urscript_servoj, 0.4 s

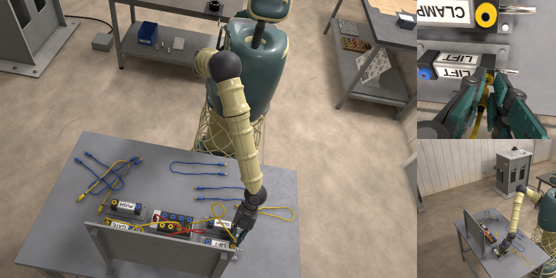R joints 132 -5 22 95 -67 -31 93, 863 -18 95, 44 -15 -89, 34 94 1, 13. Torso joints 641. Base. Camera 1301 -244 1299, -61 5 -79, -6 99 11
servoj([2.2959, -0.0825, 0.3884, 1.6546, -1.1779, -0.5464, 1.6305])
rq_move(224)
set_torso([0.641])
set_base([0.000, 0.000, 0.0000])

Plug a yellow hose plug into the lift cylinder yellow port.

servoj([2.2883, -0.0891, 0.3818, 1.6522, -1.1816, -0.5382, 1.6376])
rq_move(240)
set_base([0.000, 0.000, -0.0001])
